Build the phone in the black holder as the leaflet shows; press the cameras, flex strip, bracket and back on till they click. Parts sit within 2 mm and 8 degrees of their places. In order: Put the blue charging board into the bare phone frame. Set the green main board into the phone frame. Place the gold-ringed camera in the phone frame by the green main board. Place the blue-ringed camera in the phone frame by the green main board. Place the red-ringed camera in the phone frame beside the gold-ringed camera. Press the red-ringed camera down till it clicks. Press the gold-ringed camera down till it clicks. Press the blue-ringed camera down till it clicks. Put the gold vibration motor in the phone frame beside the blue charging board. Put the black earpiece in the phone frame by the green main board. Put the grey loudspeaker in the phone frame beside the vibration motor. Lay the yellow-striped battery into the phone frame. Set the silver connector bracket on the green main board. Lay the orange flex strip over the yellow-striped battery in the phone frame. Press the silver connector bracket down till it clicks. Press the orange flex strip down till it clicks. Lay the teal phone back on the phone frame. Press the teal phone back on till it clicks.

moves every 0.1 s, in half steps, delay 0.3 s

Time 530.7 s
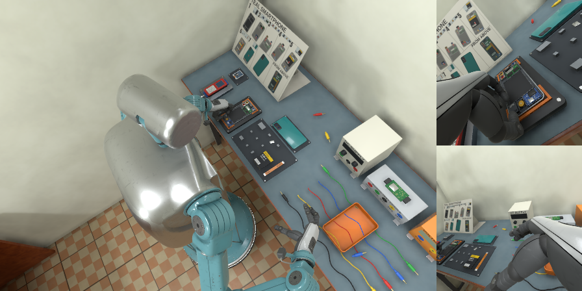C562 R515748303456557569584500554096t515488623i521606624m504606625e454752240 L452800438507600500419505442013t518473607i518433607m507456574e355754425

L521488472501522502500t497515509i498485510
L531486462501532502500t498510508e526498533
L538486454503538500500e535500536
L539486453501540502500t499502503e539504533
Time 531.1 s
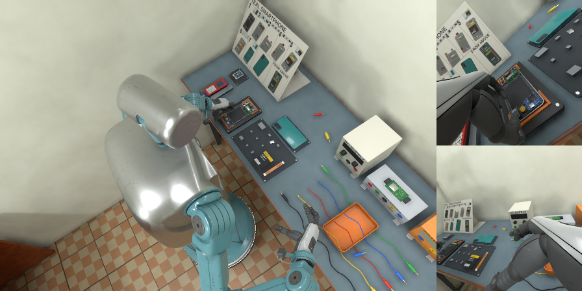C562 R515748303456557569584500554096t515488623i521606624m504606625e454752240 L453796436506600500415505447028t516483609i516423610m507456574e356754427

L539488450501540502500t500501502e543506524
L539488450501540502500t501501501
L539492450500540500500
L541494452500540500500
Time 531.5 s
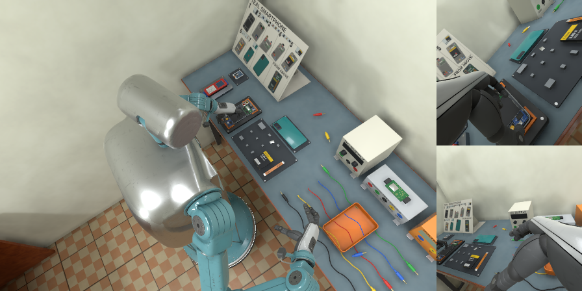C562 R515748303456557569584500554096t515488623i521606624m504606625e454752240 L461793427505600500404504471040t514491616i515415617m507456574e363754434

L541494452501540502500
L541494452501540502500
L539496450501540502500
L538498451500540500500
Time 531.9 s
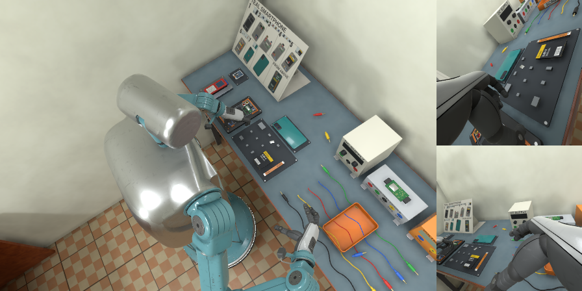C562 R515748303456557569584500554096t515488623i521606624m504606625e454752240 L469792416504600500400504500041t515492617i515415617m507456574e373756438

L538500451500540500500
L541502452500538503500
L541502452500538503500
L539504450500540500500
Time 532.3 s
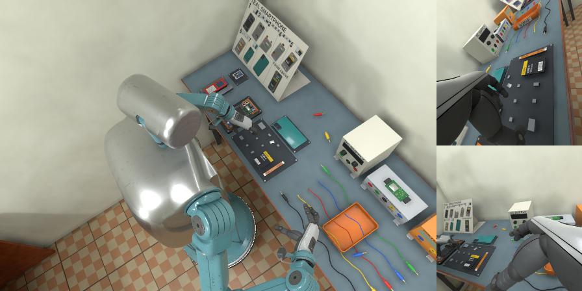C562 R515748303456557569584500554096t515488623i521606624m504606625e454752240 L477791406503600500404503529041t515492617i515415617m507456574e386758440

L538506451500540500500
L541508452501540502500
L541510452500540503500
L538510451498538501500
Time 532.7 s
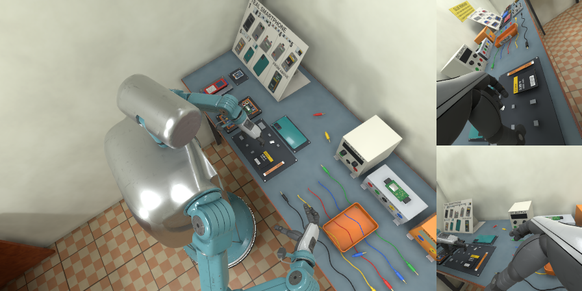C562 R515748303456557569584500554096t515488623i521606624m504606625e454752240 L486792396502600500416501554041t515492617i515415617m507456574e400759439

L534510457500536500500
L531510462500530500500
L523510471500522500500
L513508482500514500500
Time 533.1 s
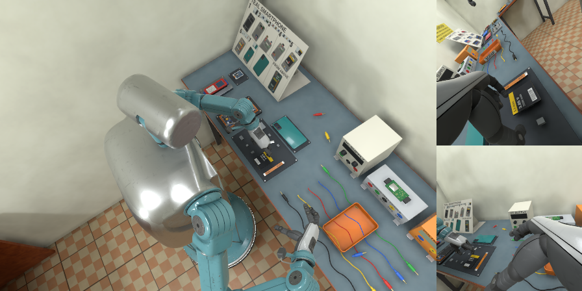C562 R515748303456557569584500554096t515488623i521606624m504606625e454752240 L494794386500600500434500576041t515492617i515415617m507456574e415758436

L507504492500508500500
hold
hold
hold
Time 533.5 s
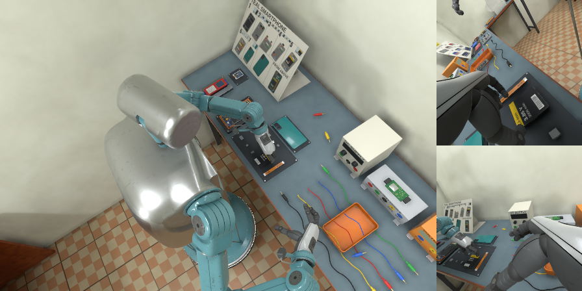C562 R515748303456557569584500554096t515488623i521606624m504606625e454752240 L498796381500600500446500584041t515492617i515415617m507456574e423757433

L500500500
L500502500
L500512500
L500522500
L500526500
L500524500
L500518500
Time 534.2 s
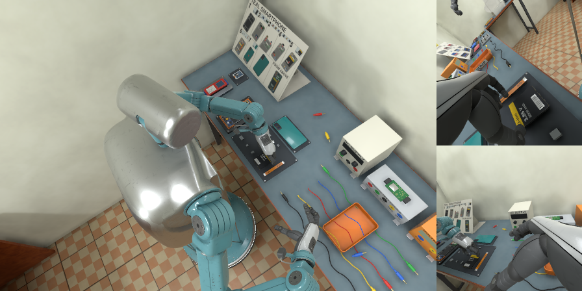C562 R515748303456557569584500554096t515488623i521606624m504606625e454752240 L498797381500600500447500585041t515492617i515415617m507456574e424757433

L500512500500498500500
L500508500
hold
L500502500
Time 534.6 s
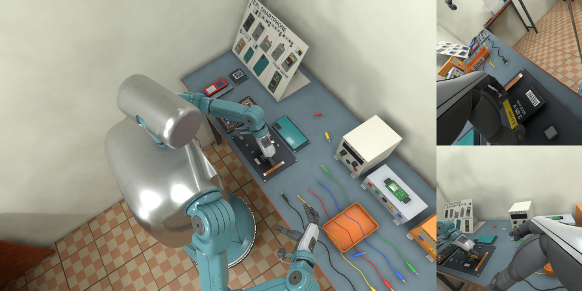C562 R515748303456557569584500554096t515488623i521606624m504606625e454752240 L498801381500600500447500585041t515492617i515415617m507456574e423758431

Lt500497496i500503496
Lt500495492i500505492
Lt500495493
Lt500497498i500500501
Lt500496503i501505503m500500499
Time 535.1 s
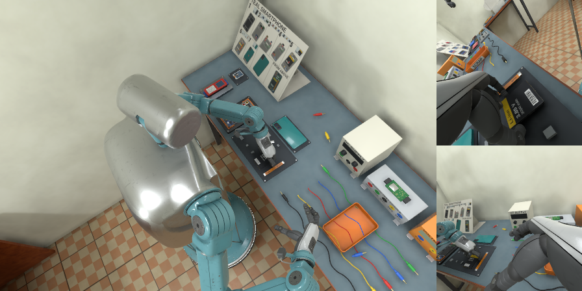C562 R515748303456557569584500554096t515488623i521606624m504606625e454752240 L498802381500600500446500584040t515491616i515416617m507456574e423758431

Lt500492503i501511501m500500497
Lt501489501i502514498
Lt501488499m500500497
Lt501487497i502512496m500500497
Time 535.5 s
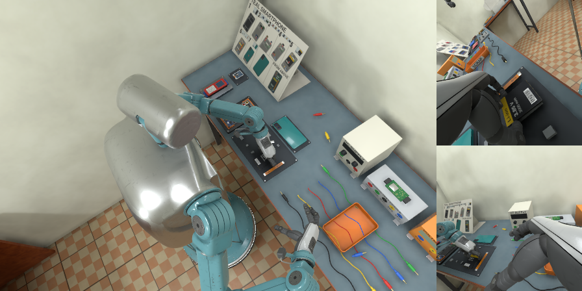C562 R515748303456557569584500554096t515488623i521606624m504606625e454752240 L498803381500600500446500584035t515487612i515417614m507456574e423758431

Lm500500497
Lm500500497
Li501512497m500500497
hold
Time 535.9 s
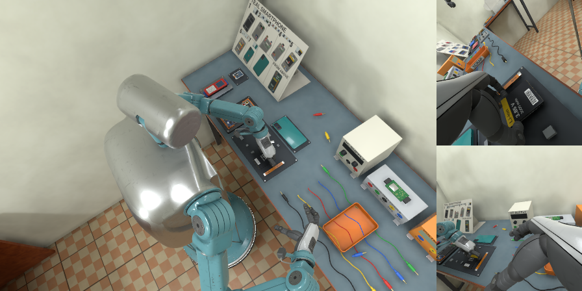C562 R515748303456557569584500554096t515488623i521606624m504606625e454752240 L498803381500600500446500584034t515487613i516420613m507456570e423758431

Lt501488498m500500497
hold
hold
L500492500m500499498
L500486500
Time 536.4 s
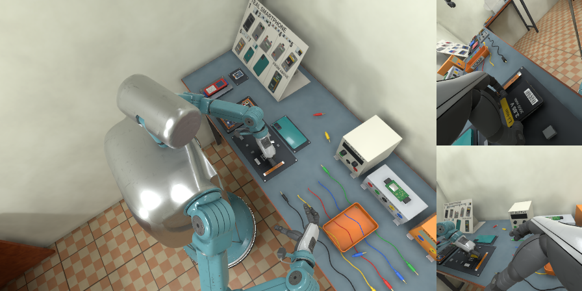C562 R515748303456557569584500554096t515488623i521606624m504606625e454752240 L498803381500600500446500584034t515487613i515420613m507456566e423758431

L500480500
L498476504
L494478515
L488482530
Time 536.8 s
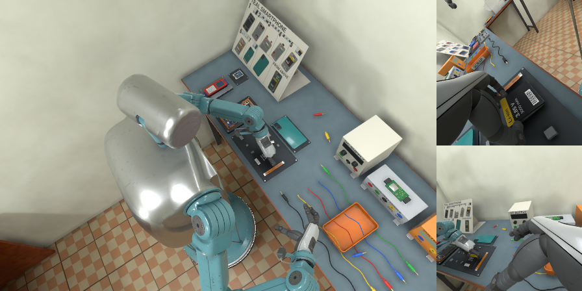C562 R515748303456557569584500554096t515488623i521606624m504606625e454752240 L498801381500600500446500584034t516487613i515420613m507455563e423758431

L476482553
L467478573
L460480584
L458484591
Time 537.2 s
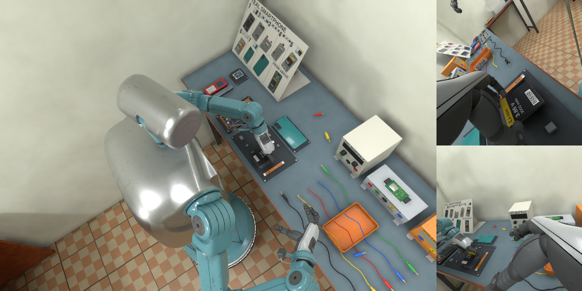C562 R515748303456557569584500554096t515488623i521606624m504606625e454752240 L497797384500600500446500584035t516487613i515420613m507455563e422757434

L456488592500500500500
L456492592
L458500591
L459504592502500499500
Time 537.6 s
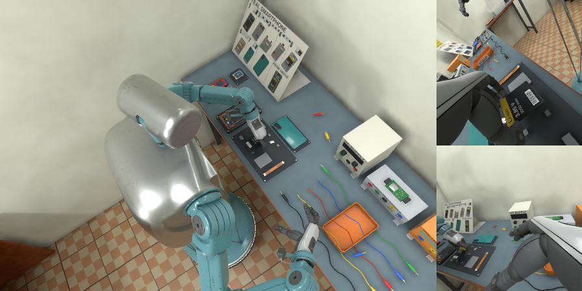C562 R515748303456557569584500554096t515488623i521606624m504606625e454752240 L489793400500600500446500584035t516487613i515420613m507455563e412753444

L459508592
L458512591
L461516583
L468518572
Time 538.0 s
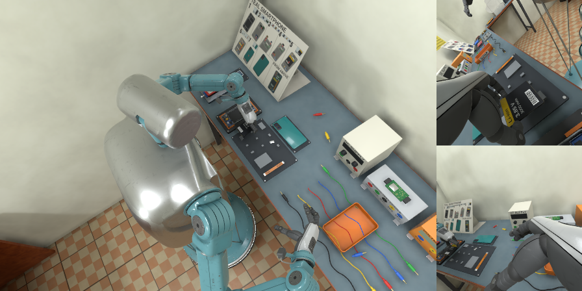C562 R515748303456557569584500554096t515488623i521606624m504606625e454752240 L480792419501600500446500584035t516487613i515420613m507455563e399747452

L476516553
L484512534
L491506518
hold
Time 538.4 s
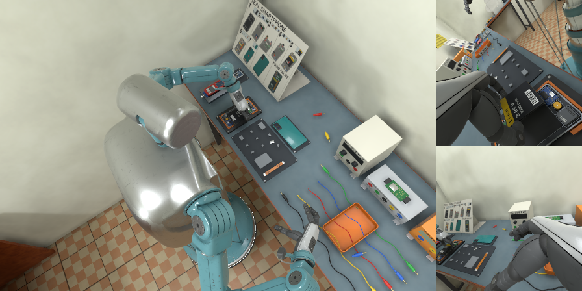C562 R515748303456557569584500554096t515488623i521606624m504606625e454752240 L472795437502600500446501584035t516487613i515420613m507455563e391742456

hold
hold
L503506500502500499500
L504512502
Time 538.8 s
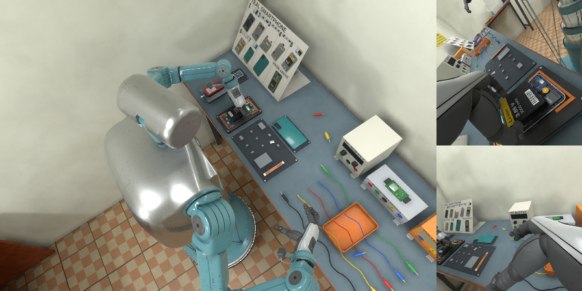C562 R515748303456557569584500554096t515488623i521606624m504606625e454752240 L470797441501600501446500584035t516487613i515420613m507455563e389742456

L501516502
L501514502
L500510500502502499500
L500506500
L497504500
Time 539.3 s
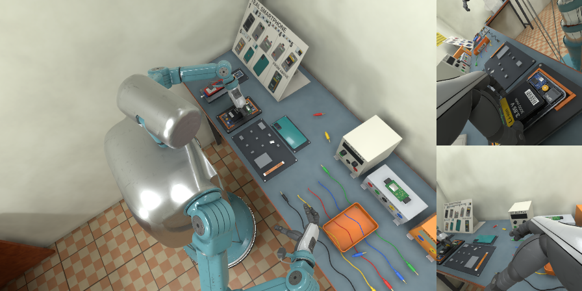C562 R515748303456557569584500554096t515488623i521606624m504606625e454752240 L470799442502600501446500584035t516487613i515420613m507455563e390742456

L497502500t500491499i502509499
L497498500t500497500i501503500
L499494498t500501501i500500501
L499490498t500501502i499499502
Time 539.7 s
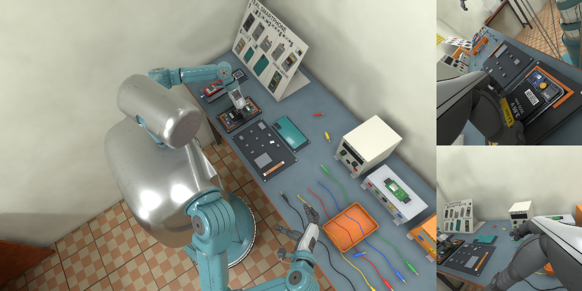C562 R515748303456557569584500554096t515488623i521606624m504606625e454752240 L470800442502600502447500585035t516487613i515420613m507455563e390743455

L500490500t500501503i499499504
Lt500502504i500498504
Lt500501504i500499504
Lt500502502i500499502m500501504
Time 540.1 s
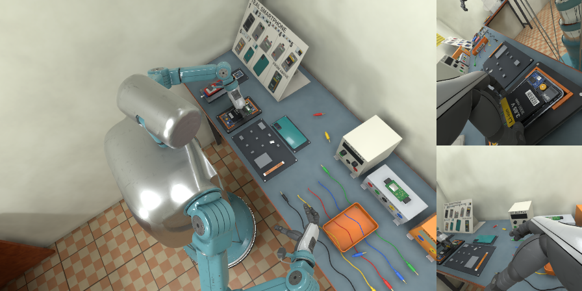C562 R515748303456557569584500554096t515488623i521606624m504606625e454752240 L470800441502600502447500585037t515489614i515418614m507455563e389742456

Li500499500m500501507
Lm500501506
L500498500
L500490500t500502500
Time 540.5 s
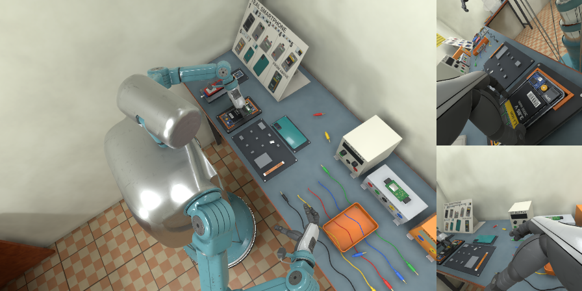C562 R515748303456557569584500554096t515488623i521606624m504606625e454752240 L470799441503600502447500585040t515490618i515416619m507455564e389742456

L500482500m500500501
L500476500m500500503
L503478495500496500500t500495492i501505491m499500505
L511484488500490500500t501489488i502510489
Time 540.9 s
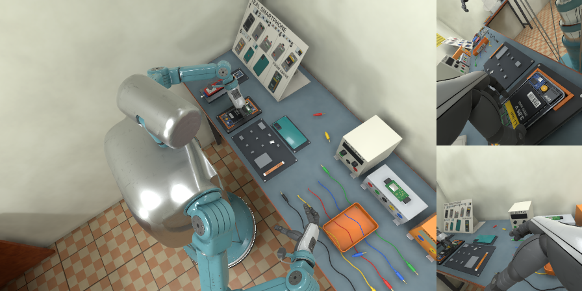C562 R515748303456557569584500554096t515488623i521606624m504606625e454752240 L470798441502600502447500585041t515492618i515415618m507456570e389742456

L520490476497482500500t501489490i502511491m500500502
L531490462497474500500t501490495i501510497
L539490453499468498500t500495498i500505499
L545492448499464498500t500497499i500505500
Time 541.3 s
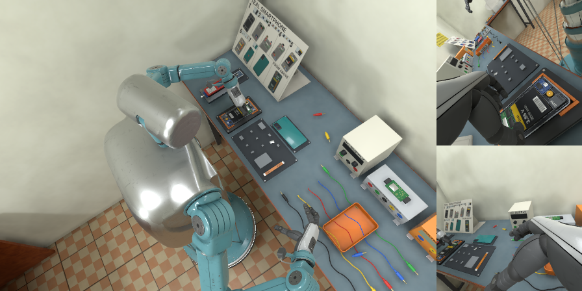C562 R515748303456557569584500554096t515488623i521606624m504606625e454752240 L471794440502600502444500583032t516486612i516421611m506457574e389741457

L545494448499462498500
L547496447499460498500
L547500447499460498500t501497500i500501500
L547504447499462498500
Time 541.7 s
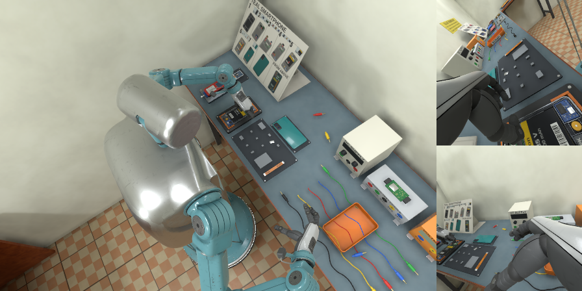C562 R515748303456557569584500554096t515488623i521606624m504606625e454752240 L478792432502600501428501569019t516477606i517430607m506456574e391744454

L545506448499462498500t501497500
L545510448497462497500t500500499i501503499m500500499
L544514446496460498500t500499500i500501500m499500500
L545516448497460500500t500498500i500503499m500500499
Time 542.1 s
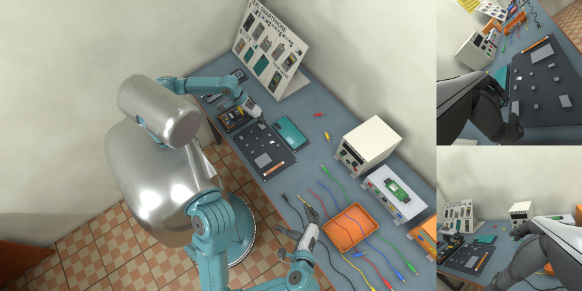C562 R515748303456557569584500554096t515488623i521606624m504606625e454752240 L488792421503600501412502547015t517475606i517433608m506457574e397751449

L544518449500464500500t500499501i500499501m500500501
L540520455499468498500
L531518465499474498500m500500501
L520514476500482500500i500499500
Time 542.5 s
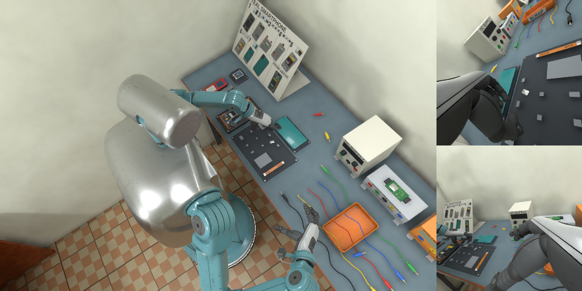C562 R515748303456557569584500554096t515488623i521606624m504606625e454752240 L498794410503600500402503520013t517473606i517434607m506457574e405760437

L511508486502490499500
hold
L502500499
L501500502500500500500
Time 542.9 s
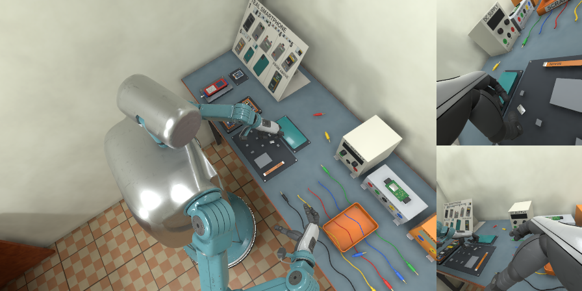C562 R515748303456557569584500554096t515488623i521606624m504606625e454752240 L504798402503600500400503501013t517473607i518433608m506457575e411765426

hold
L500502500
L500512500
L500524500
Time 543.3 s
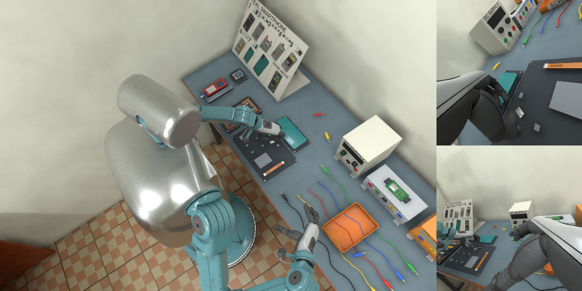C562 R515748303456557569584500554096t515488623i521606624m504606625e454752240 L505798401504600500400504499013t517473607i518433608m506457575e412765425

L500528500
L498526501
L498520501
L500514500
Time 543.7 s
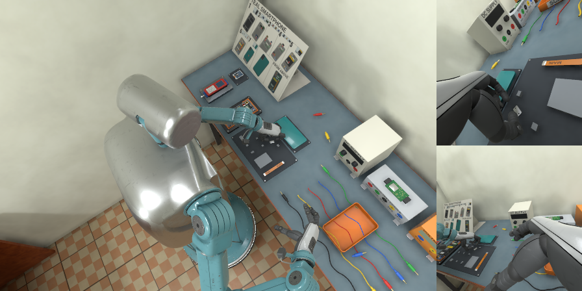C562 R515748303456557569584500554096t515488623i521606624m504606625e454752240 L505802401504600501400504499013t517473607i518433608m506457575e411766424

L500508500
L500504500
L500504500498498501500
Lt501497500i500503500
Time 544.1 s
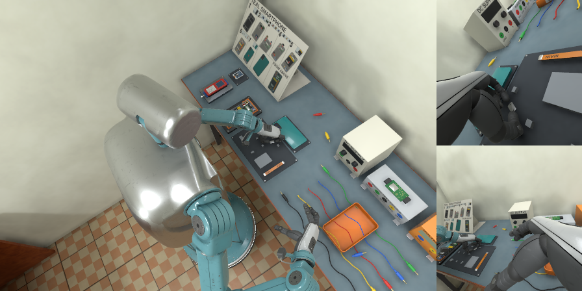C562 R515748303456557569584500554096t515488623i521606624m504606625e454752240 L505805401504600501400504499013t517473607i518433608m506457575e410766424

L500502500500500500500t500495500i500505500
Li500505500
Lt500497500i500505500
Li501505500
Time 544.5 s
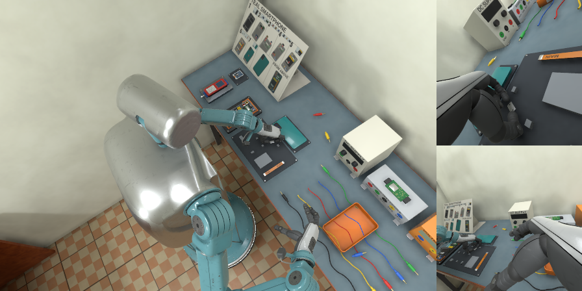C562 R515748303456557569584500554096t515488623i521606624m504606625e454752240 L505805401503600500400503499012t517472606i518434608m506457575e411766423

Lt500502500i500501499
Lt501500499i501503498m500500497
hold
Lt500498499i500503499m500500497
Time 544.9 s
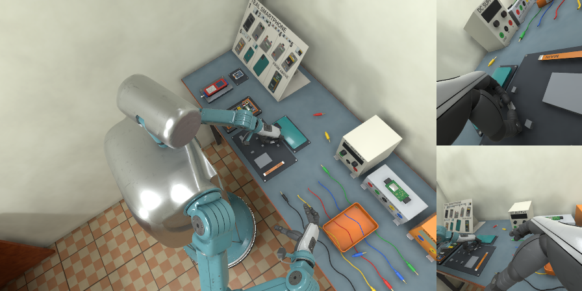C562 R515748303456557569584500554096t515488623i521606624m504606625e454752240 L505805401504600500400504499007t517469607i518438608m506457575e411766424

L500502500m500500497
Lm500500497
Lm500500497
hold
Lm500499498
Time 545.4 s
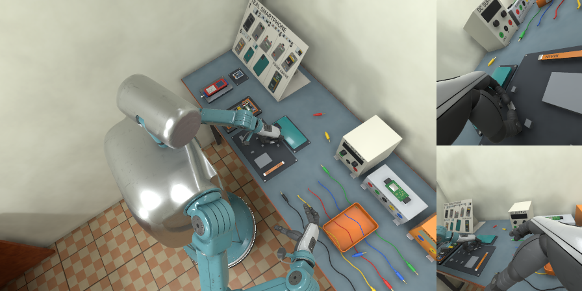C562 R515748303456557569584500554096t515488623i521606624m504606625e454752240 L505805401503600500400503499007t517469606i518438608m506457570e410766424

L500498500
L500492500
L500484500
L501476502
L501472502
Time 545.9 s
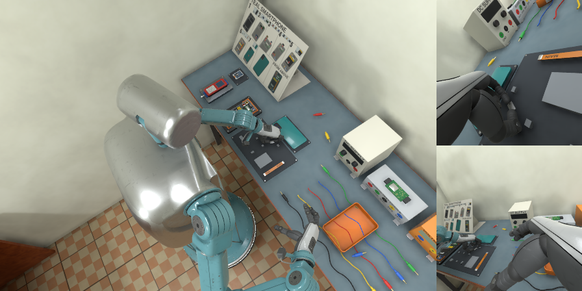C562 R515748303456557569584500554096t515488623i521606624m504606625e454752240 L505805401503600500400503499007t517469606i518438608m506456567e410766424

L500468500
L497470503500502500500
L492480512500508500500
L483486527500518500500
